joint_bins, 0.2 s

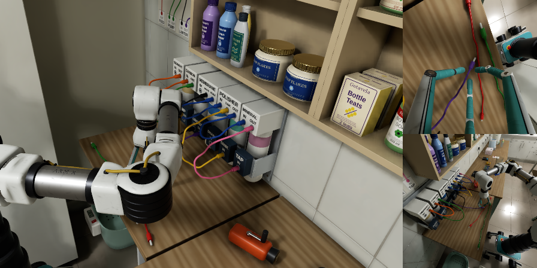R joints 99 48 -89 106 -86 95 114, 477 -163 69, -3 -3 -100, -56 83 -1, 29, tips 0 -21 200, 18 10 200, -18 10 199. Torso joints 292. Base. Camera 126 -899 780, 51 67 -54, 82 -57 8

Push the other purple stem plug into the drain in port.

125 129 127 129 126 126 130 42 128 128 128 128 128 128 128 128 128 128 128 128 128
